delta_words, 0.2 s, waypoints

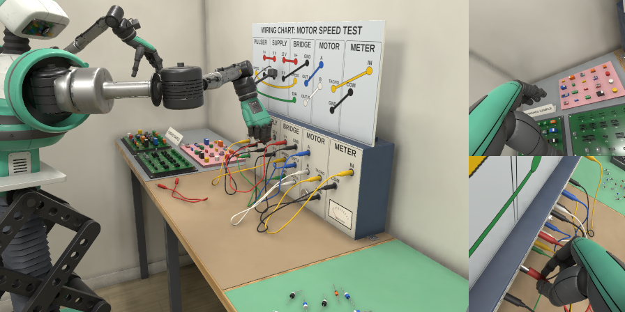R 85 338 1209, 6 91 40, 42 34 -84, 0, tips 16 36 124, 16 58 125, 7 45 63, -10 43 56, -22 42 51. L -320 157 1490, 0 100 0, -70 0 -71, 96, tips 15 12 123, 21 -106 124, 4 -106 125, -13 -107 122, -28 -104 102. Base. Camera 510, 0 31 95, 100 1 0

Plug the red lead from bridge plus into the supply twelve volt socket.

R right 3 up 1 away 1 tipaway 0t500508498i502489496m500500500r500500500l501499501 L up 1 near 1 tipaway 0 B500500501
